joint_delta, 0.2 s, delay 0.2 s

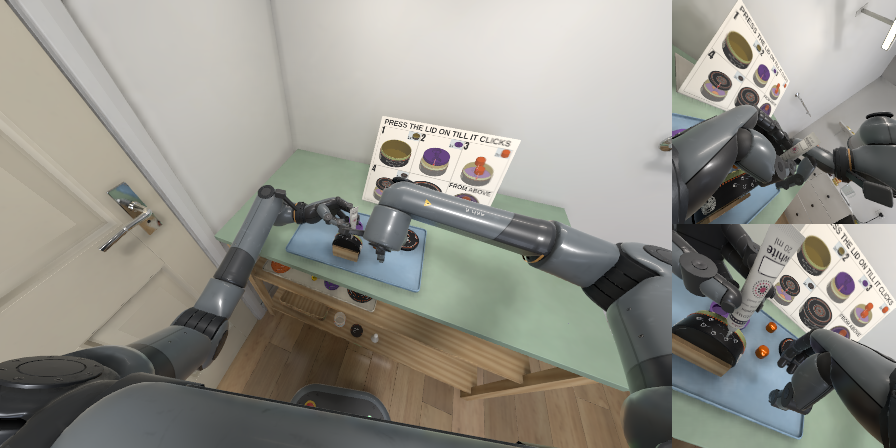R joints 59 48 -64 112 -142 95 -92, 495 -75 883, -6 -7 -100, 95 -32 -3, 36, tips 17 21 124, 26 73 125, 6 73 124, -13 40 67. L joints 21 15 -4 85 107 -81 14, 525 27 958, -60 -80 5, -80 60 -1, 14, tips 17 -30 123, 25 -61 125, 6 -60 124, -14 -43 56. Torso joints 649. Base. Camera 128 11 1401, 65 9 -75, 14 -99 0

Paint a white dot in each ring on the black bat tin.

R500500500500500500500501t500500500i500500500m500500500r500500499 L499500499506499502505486t502491498i499507498m500505498r500500500 B500500500
